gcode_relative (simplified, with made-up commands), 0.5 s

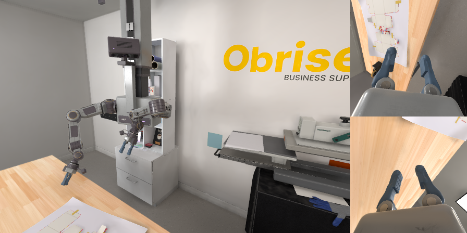R 432 -295 1005, 62 -6 -78, 71 45 54, 26. L 296 71 1220, 47 -22 -85, -80 29 -52, 46. Base. Camera 1124 675 1671, -92 -32 -22, -33 94 1

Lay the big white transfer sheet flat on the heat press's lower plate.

T1 G91 G1 X-5.0 Y12.0 Z-8.3 A6.4 B-4.1 C-0.3 S26.2
T2 G91 G1 X-3.2 Y19.8 Z-62.4 A-1.8 B-6.4 C0.1 S39.1
